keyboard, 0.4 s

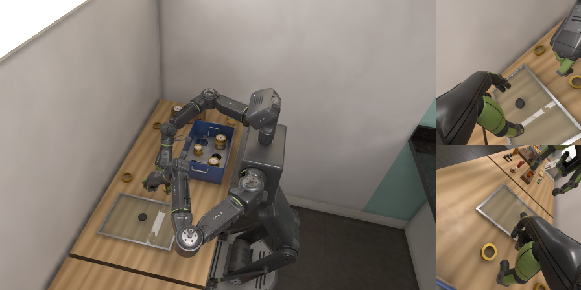R -141 1236 1111, 1 100 1, -12 1 -99, 30, tips 16 16 107, 16 79 108, 6 43 74, -10 40 66, -22 39 59. L -160 1140 927, 1 100 0, 96 -1 -30, 76, tips 15 -1 124, 24 -92 125, 7 -92 125, -10 -40 66, -22 -39 59. Base. Camera 1348, 6 68 73, 100 -9 0

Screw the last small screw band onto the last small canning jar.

R> d1 f28 s8 q25
